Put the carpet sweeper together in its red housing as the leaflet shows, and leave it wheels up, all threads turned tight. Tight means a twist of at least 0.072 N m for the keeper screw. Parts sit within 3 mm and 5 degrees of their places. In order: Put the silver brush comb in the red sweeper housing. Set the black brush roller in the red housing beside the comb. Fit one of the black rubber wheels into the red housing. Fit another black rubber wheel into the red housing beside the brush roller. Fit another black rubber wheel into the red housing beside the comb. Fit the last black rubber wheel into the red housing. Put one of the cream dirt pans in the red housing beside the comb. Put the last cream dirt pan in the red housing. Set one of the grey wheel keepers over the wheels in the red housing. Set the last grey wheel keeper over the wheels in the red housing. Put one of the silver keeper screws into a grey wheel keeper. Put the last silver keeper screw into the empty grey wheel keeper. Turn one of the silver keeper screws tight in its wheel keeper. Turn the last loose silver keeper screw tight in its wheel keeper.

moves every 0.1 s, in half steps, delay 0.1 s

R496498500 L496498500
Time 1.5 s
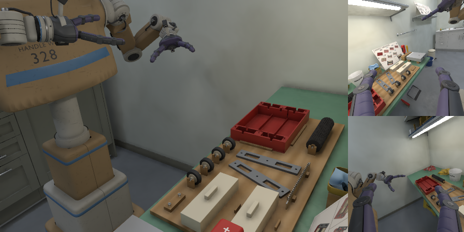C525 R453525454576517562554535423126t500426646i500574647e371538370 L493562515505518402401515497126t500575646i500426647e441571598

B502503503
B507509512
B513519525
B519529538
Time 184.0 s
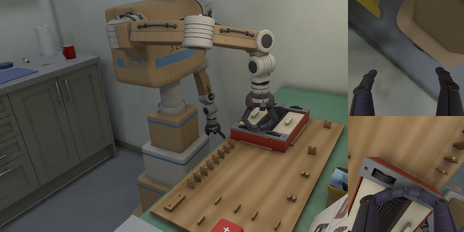C525 R563626479500600500411500546003t500490629i500509630e514537471 L539733633507600495401506487126t500575646i500426647e521609644

R498500500500616500500e500500504
R498500500500618500500t500507496i500487493e500502504
R496500500500618500500e502502500
R496500498500616500500t500508496i500486492e502500500
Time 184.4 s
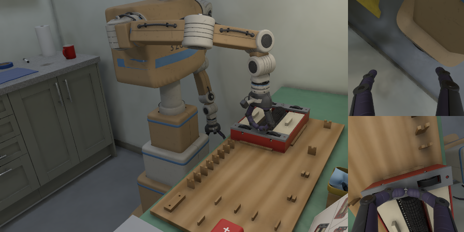C525 R563626479500600500463500593003t500490629i500509630e514536471 L539733633507600495401506487126t500575646i500426647e522609644

R496500498500616500500
R496500498500616500500t500509495i500485490e500506502
R496500498500616500500e502500504 Le502500498
R496500500500616500500t500510494i500483489e504498502
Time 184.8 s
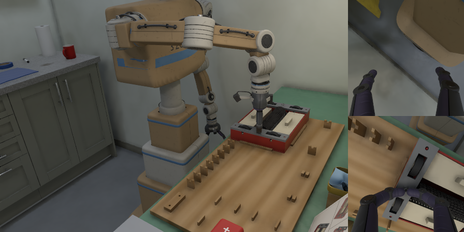C525 R563626479500600500544500590003t500490630i500509630e514537471 L539733633507600495401506487126t500575646i500426647e522608643

R496500500500616500500e502502502
R496500500500616500500t500511493i500482487e500502504
R496500500500616500500e504504502
R496500500500616500500t500512492i500480486e502504502
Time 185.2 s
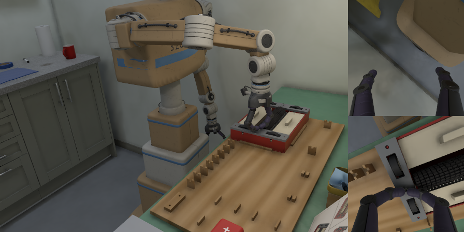C525 R563626479500600500596500529003t500490630i500509630e514537471 L539733633507600495401506487126t500575646i500426647e522609644

R496500500500614500500e502504502
R496500500500616500500i500479485e500502500 Le504500496
R496500500500608500500
R496500500500570500500
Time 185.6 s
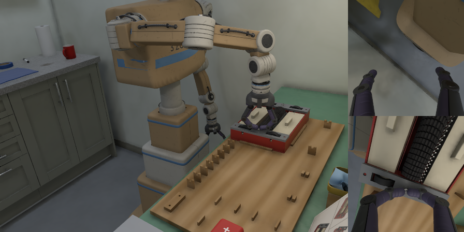C525 R563626479499600500584501445003t500490630i500509630e514537471 L539733633507600495401506487126t500575646i500426647e522609644

R496500500500528498500
hold
R496500500500500500500
hold
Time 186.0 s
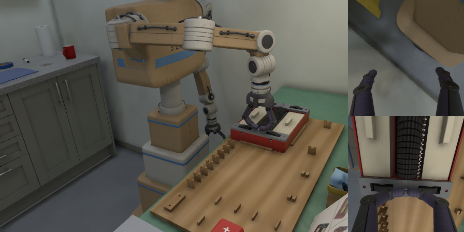C525 R563626479500600500580500440003t500490630i500509630e514538471 L539733633507600495401506487126t500575646i500426647e522609644

Rt500513491i500478484
Rt500510494i500483489
Rt500503498i500494497
Rt500499500i500501500
Rt500497500i500503500
Rt500495500i500505500
hold
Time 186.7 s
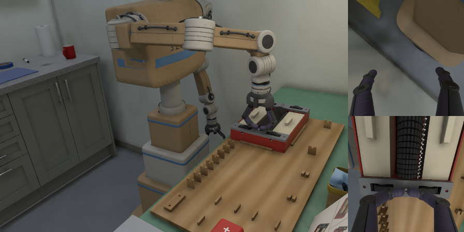C525 R563626479500600500580500441008t500487630i500512630e514538471 L539733633507600495401506487126t500575646i500426647e522609644

hold
hold
R496498500500492500500
R498498500500456500500
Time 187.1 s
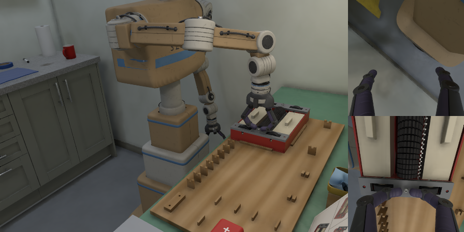C525 R563627479499600500583501445013t500485630i500514630e514538471 L539733633507600495401506487126t500575646i500426647e522609644

R498498500500416500500e504480506
R498496500500392498500 Le500500500
R496496502500386500500
R498494500500388500500
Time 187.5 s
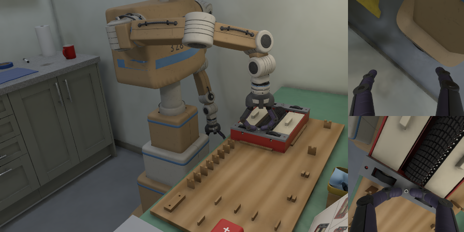C525 R563626479500600500600500506013t500485630i500514630e514533472 L539733633507600495401506487126t500575646i500426647e521609644

R496500500500388500500
R496498500502390500500
R496498500502388500500
R498496500500388500500e502496502
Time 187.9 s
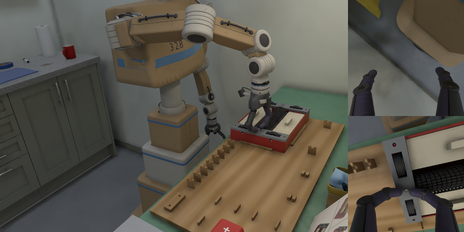C525 R563627479500600500567500575012t500485630i500514630e514530473 L539733633507600495401506487126t500575646i500426647e521609644

R498498500500386500500
R498498500500388500500e502504502
R498496500500386500500
R496498500500386500500e500504498
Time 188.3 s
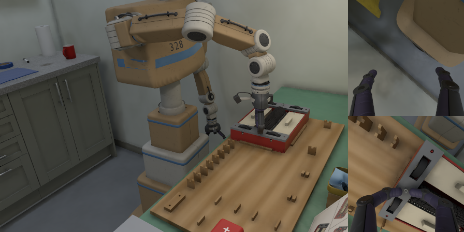C525 R563626479500600500493500600013t500485630i500514630e515529473 L539733633507600495401506487126t500575646i500426647e521609644

R496498500500386500500 Le502500498
R496498500500388500500e500506496
R498496500500388500500
R496500500500390500500e502506502
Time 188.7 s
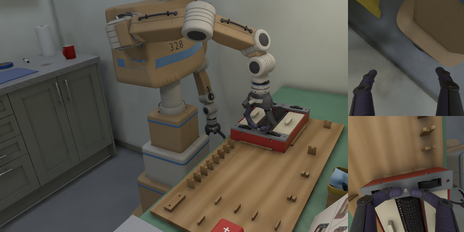C525 R563627479499600500418500557013t500485630i500514630e514530473 L539733633507600495401506487126t500575646i500426647e521609645

R498496500500388500500e500504500 Le504498494
R498498498500388500500
R496498500500386500500e500502498
R498496500500386498500e498502496
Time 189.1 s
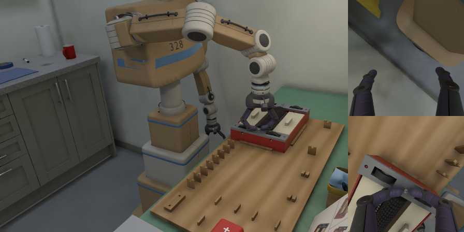C525 R563626479500600500400500492013t500485630i500514630e515529473 L539733633507600495401506487126t500575646i500426647e521609644

R496498500500388500500e500504498 Le502500498
R498498500500388500500e502502502
R498496500500386500500e502500504
R496498500500386500500e500500500
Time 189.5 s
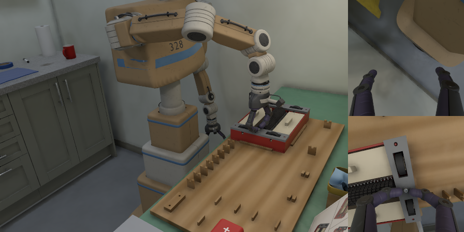C525 R563626479500600500444500417013t500485629i500514630e514530473 L539733633507600495401506487126t500575646i500426647e521609644

R496498500500386500500t500500501e502498504
R498498500500388500500
R498496500500396500500
R496498500500434500500
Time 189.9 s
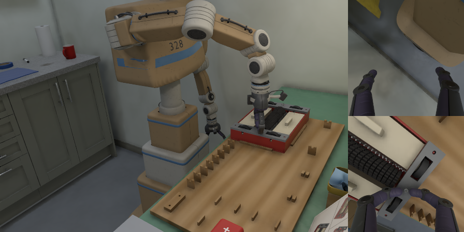C525 R563627479500600499509499400013t500485630i500514630e515528474 L539733633507600495401506487126t500575646i500426647e522608643

R496498500502474500500
hold
R498498498500500500500
hold
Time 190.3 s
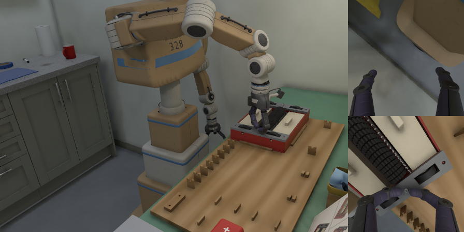C525 R563627479500600500521500402013t500485630i500514630e515527475 L539733633507600495401506487126t500575646i500426647e522608644

Rt500505500i500495501
hold
Rt500505500i500495500
Rt500499499i500494499
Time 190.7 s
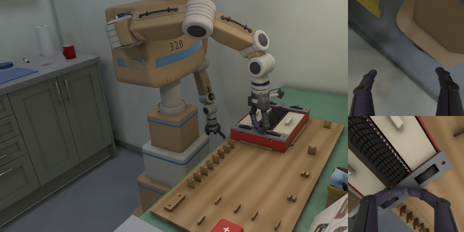C525 R563627479500600500520500402004t500488630i500509631e515527475 L539733633507600495401506487126t500575646i500426647e522608644

Rt500504497i500492495
Rt500509493i500484489
R496498502500506500500t500512493i500483488
R498498502500544500500t500510494i500484489
R498498502500584500500t500512493i500482488
R498498500500608498500i500481487
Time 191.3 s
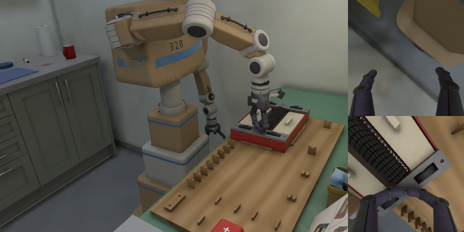C525 R563626479499600500501500400003t500490630i500509631e515529474 L539733633507600495401506487126t500575646i500426647e522608643

R498498500500614498500t500512492i500480486
R498498500500612500500
R498498500500610500500t500513491i500479484
R498498500500612500500
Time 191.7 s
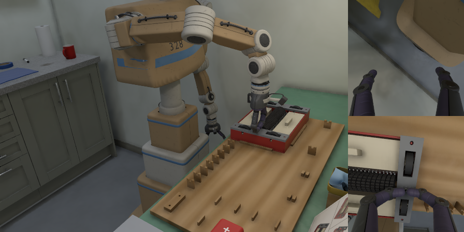C525 R563626479500600500424500435003t500490630i500509631e514533472 L539733633507600495401506487126t500575646i500426647e522608644

R498498500500614500500
R498498500500612500500
R498498500500610500500e502510500
R496498498500612500500e500502500
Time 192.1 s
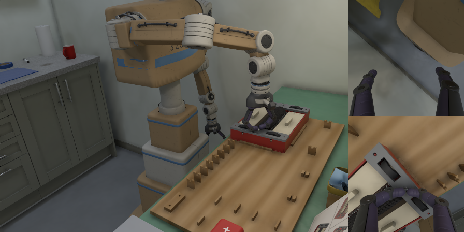C525 R563626479500600500400500500003t500490630i500509631e514537471 L539733633507600495401506487126t500575646i500426647e522609644

R496498498498612500500e500496504
R496498498500610500500
R496498498500612500500e500504502
R496498498500612500500e502500504 Le502500502
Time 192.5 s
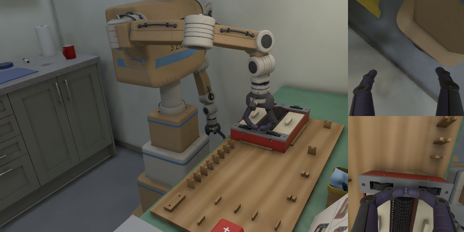C525 R563626479500600500429500571003t500490630i500509631e514537471 L539733633507600495401506487126t500575646i500426647e522609644

R496498498500612500500e502496504
R496498500500610500500e502500504 Le498502504
R496498500500612500500e502500504
R496498500500612500500e504504502
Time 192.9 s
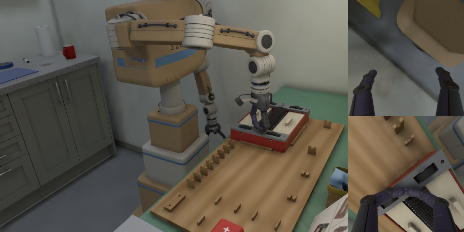C525 R563627479500600500500500600003t500490630i500509631e514537471 L539733633507600495401506487126t500575646i500426647e522609644

R496498500500612500500e500502504
R496498500500612500500e500502504
R496498500500610500500e500500504
R496498500500612500500e502500502
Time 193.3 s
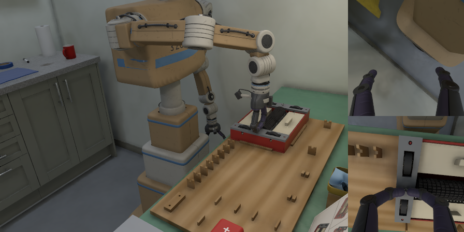C525 R563626479500600500578501562003t500490630i500509631e514537471 L539733633507600495401506487126t500575646i500426647e522609644

R496498500500612498500 Le500500500
R496498500500612498500e498502498
R496498500500612500500i500478483e504498504
R496498500500612500500
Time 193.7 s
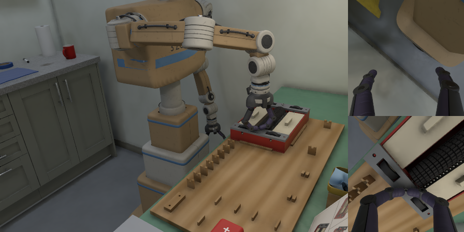C525 R563627479500600500600500499003t500490630i500509631e514537471 L539733633507600495401506487126t500575646i500426647e522609644

R498498500500606500500e502512502
R498498500500568498500 Le502500498
R498498500500528498500
hold
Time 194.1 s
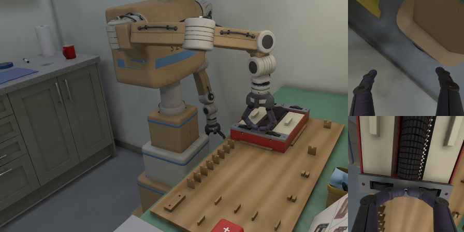C525 R563627479500600500582500443003t500490630i500509631e514538471 L539733633507600495401506487126t500575646i500426647e521609644

hold
Rt500510494i500483488
Rt500504498i500493497
Rt500499500i500501500
Rt500497500i500503500
Rt500495500i500505500
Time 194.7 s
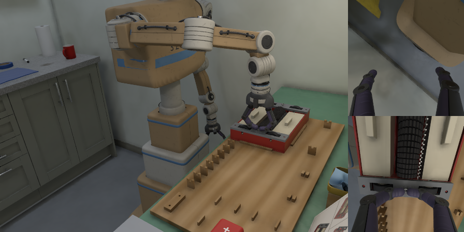C525 R563626479500600500582500442005t500489630i500510631e514538471 L539733633507600495401506487126t500575646i500426647e522609644

Ri500505500
Rt500498500
hold
R496498500500492500500
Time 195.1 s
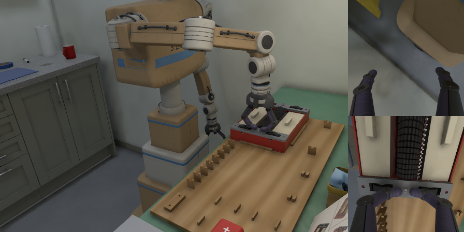C525 R563627479500600500582500442013t500485630i500515631e514538471 L539733633507600495401506487126t500575646i500426647e521609644

R496498500500456500500
R496496500500416500500
R496496500500394500500
R498498500500388500500
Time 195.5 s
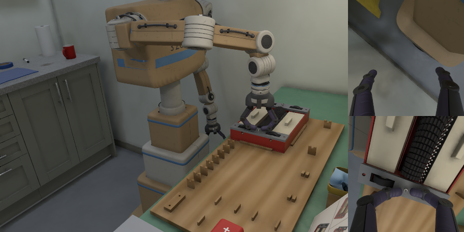C525 R563627479500600500599500487013t500485630i500515631e514536471 L539733633507600495401506487126t500575646i500426647e521609644

R498498500500388500500
R498498500500388500500e504474512
R496496500500388500500
R496496500500386500500
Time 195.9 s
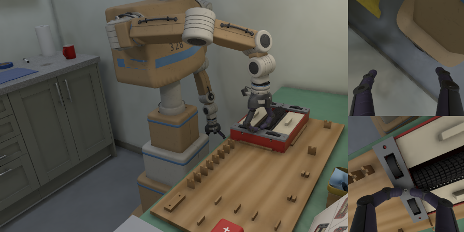C525 R563627479500600500578500562013t500485630i500515631e514531473 L539733633507600495401506487126t500575646i500426647e521609644

R496498500500390500500e502494506
R498498500500388500500e502504502
R498498500500390500500
R496498500500386500500e500504500
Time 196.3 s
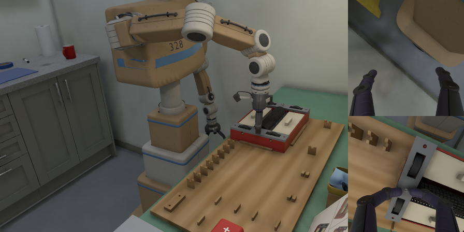C525 R563627479500600500511500599013t500485630i500515631e514530473 L539733633507600495401506487126t500575646i500426647e522609644

R496498500500388500500
R496498500500390500500e502502504
R498496500500388500500e502504502
R498498500500388500500e502506502
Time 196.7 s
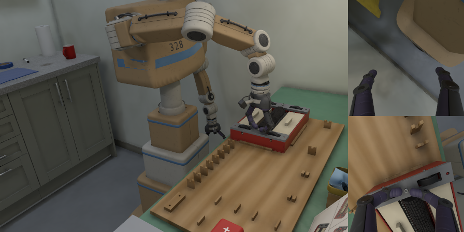C525 R563626479500600500437500578013t500485630i500515631e514530473 L539733633507600495401506487126t500575646i500426647e521609644

R498500500500388500500e502508500
R498496500500388500500
R496498500500386500500e502498504
R498496500500388500500e502500498
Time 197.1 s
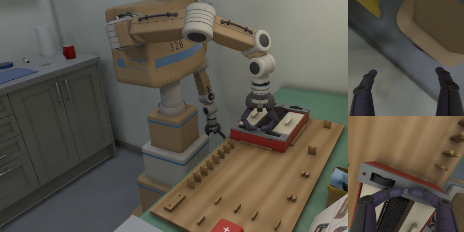C525 R563627479499600500400499500013t500485630i500515631e515530474 L539733633507600495401506487126t500575646i500426647e521609644

R496498500500386500500e500504496
R498498498500388500500e502504500
R498496498500386500500e502502502
R498496500500388500500
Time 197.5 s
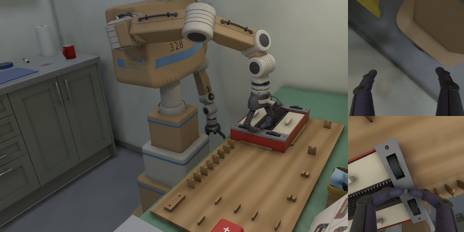C525 R563627479499600500430499429013t500485630i500515631e515530473 L539733633507600495401506487126t500575646i500426647e522608644

R496498500500390500500e500500498
R496498500500386500500e500504498
R496498500502390500500
R498498500502398500500
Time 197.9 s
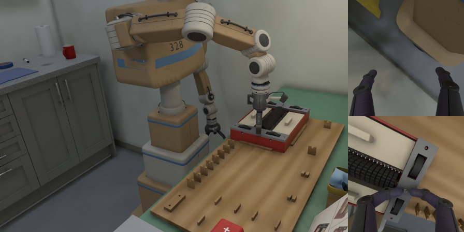C525 R563627479500600500492500400013t500485630i500515631e515529473 L539733633507600495401506487126t500575646i500426647e521609644

R498498500500432500500
hold
hold
hold
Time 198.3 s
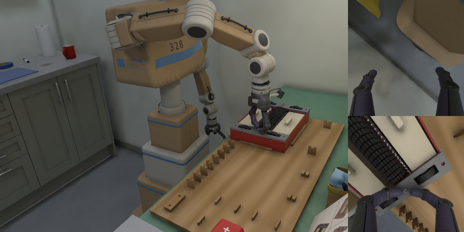C525 R563627479499600500522500402013t500485630i500515631e515528475 L539733633507600495401506487126t500575646i500426647e521609644

Rt500506500i500495500
hold
Ri500495500
Rt500499500i500495500
Ri500499499
Rt500503498i500495497
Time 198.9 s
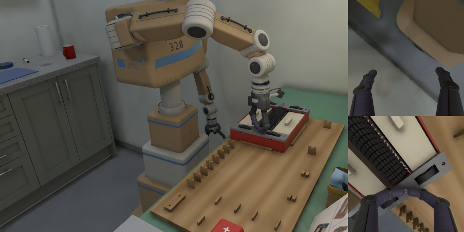C525 R563626479500600500521500402005t500488630i500510631e515528475 L539733633507600495401506487126t500575646i500426647e521609644

R496498500500522500500
R496498500500564498500
R498500500500598498500
R498500500500612500500i500495498
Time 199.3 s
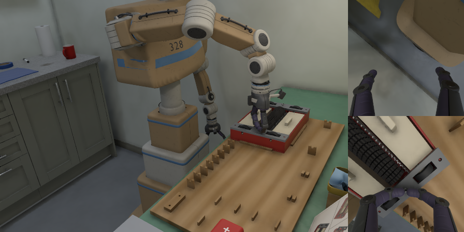C525 R563626479500600500493500400003t500489630i500509630e514530473 L539733633507600495401506487126t500575646i500426647e521609644

R498500500500614500500t500504498
R498500500500612500500i500494497
R498500500500614500500i500493496
R498500500500612500500t500505497i500492496
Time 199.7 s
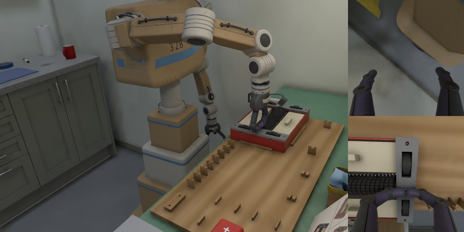C525 R563626479500600500418500443003t500490630i500509630e514534472 L539733633507600495401506487126t500575646i500426647e521609644

R498500500500612500500
R498500500500612500500t500506497i500490495e502514500
R498500500500612500500e502504502
R498500500498614500500t500507496i500488494e504498504
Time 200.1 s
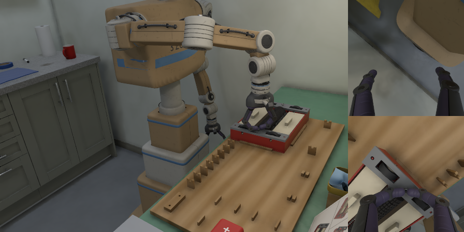C525 R563626479500600500402499518003t500490630i500510630e514537471 L539733633507600495401506487126t500575646i500426647e522609644

R500500500498614500500e504500504
R500500500500614498500t500507495i500487492e500504502 Le502500500
R500500500500612498500e500506500
R498500500500612500500t500509494i500485491e504500504
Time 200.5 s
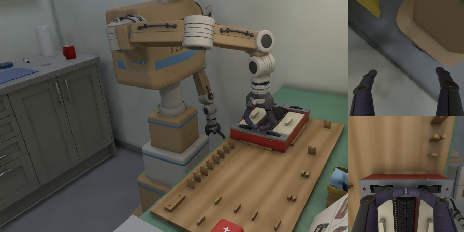C525 R563626479500600500444500583003t500490630i500510630e514537471 L539733633507600495401506487126t500575646i500426647e522608644

R498500500500614500500
R498500500500612500500t500510494i500483490e500502504
R496500500500612500500e504496502
R496500498500610500500t500511493i500482489
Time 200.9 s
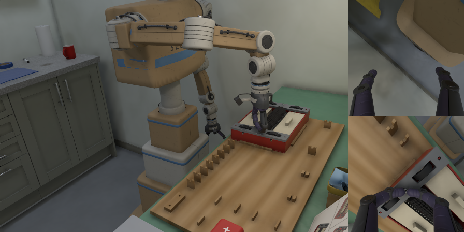C525 R563626479500600500521500598003t500490630i500510630e514537471 L539733633507600495401506487126t500575646i500426647e522609644

R496500498500610500500e500504500
R496500498500614500500t500512492i500481487e502500502
R496500498500612500500e502498502
R496500498500614500500t500513492i500479486e498502502
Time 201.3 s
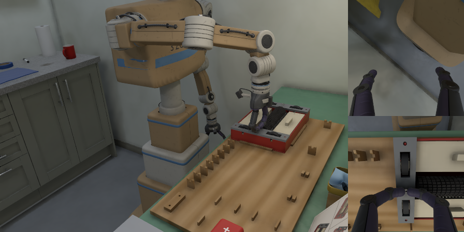C525 R563626479500600500579500562003t500490630i500510630e514537471 L539733633507600495401506487126t500575646i500426647e522609644

R496500498500612500500e500502502
R496500498500614500500t500514491i500478485e500502502
R496500498500610500500
R496500498500612500500e500514500
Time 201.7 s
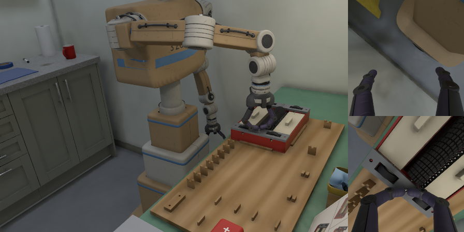C525 R563626479500600500599500487003t500490630i500510631e514537471 L539733633507600495401506487126t500575646i500426647e522609644

R494502498500590500500
R494502498500548500500
hold
hold
